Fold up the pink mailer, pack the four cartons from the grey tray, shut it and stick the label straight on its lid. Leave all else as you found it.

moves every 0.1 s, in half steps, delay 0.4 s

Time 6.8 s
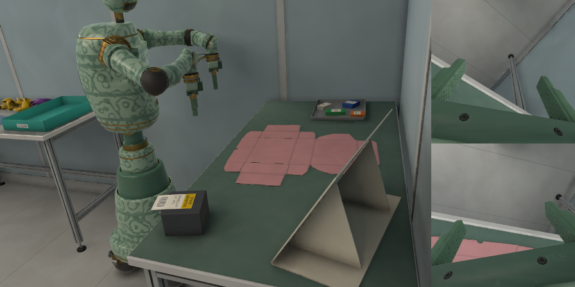C522 R465608619500600500496500600110e440558551 L487603700500600500496500600100e458546766

R499518499e509490495 L500518500e509480498
R499534499e514496495 L500534500501500501500e513484499
R501538499e514506495 L500538500e513494499
R500530500e513508496 L500530500e510492499
R497514500e509498498 L497514500e504482499
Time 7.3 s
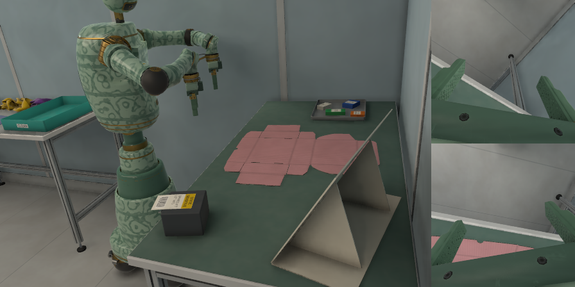C522 R466609619500600500496500600110e441557551 L487604699500600500496500600100e458545766

Re504490499 Le500482497
L497496500
hold
hold
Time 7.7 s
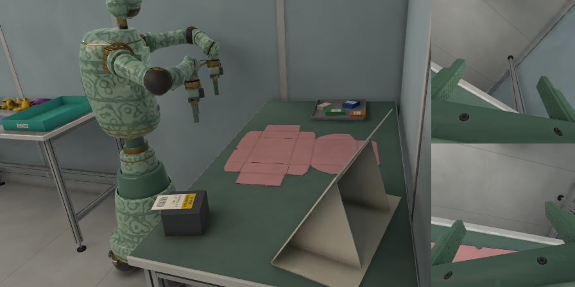C522 R466616619500600500496500600110e444558550 L488611699500600500496500600100e461543766

hold
B501499499
B503498498
B505497496
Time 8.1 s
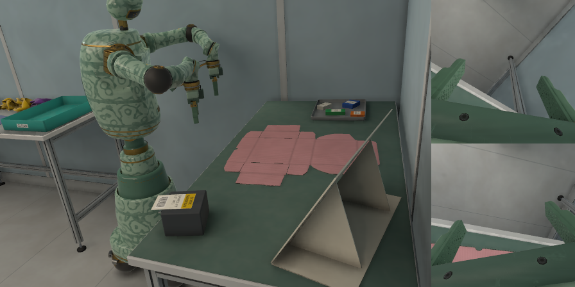C522 R465616618500600500496500600110e444557550 L487611699500600500496500600100e461541765

B508495494
R500500500 B510494491
B513492489
B515490488
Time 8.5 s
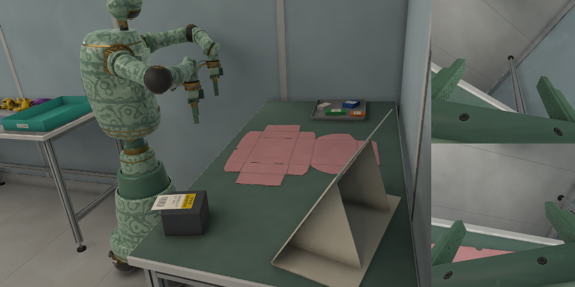C522 R466616618500600500496500600110e444557549 L488611699500600500496500600100e462541765

B517489486
B519488484
B521487483
B523485481
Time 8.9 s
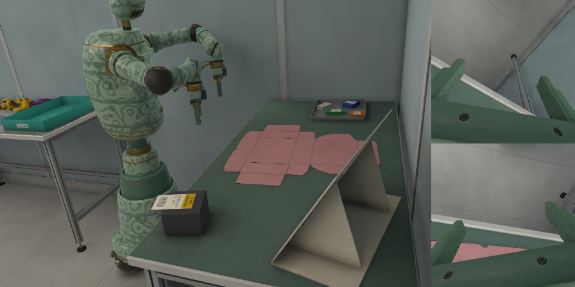C522 R469616613500600500499500600110e446557545 L493611694500600500499500600100e469541760

B524484480
B525484479
B526483478
L499500501499500499500 B528482478
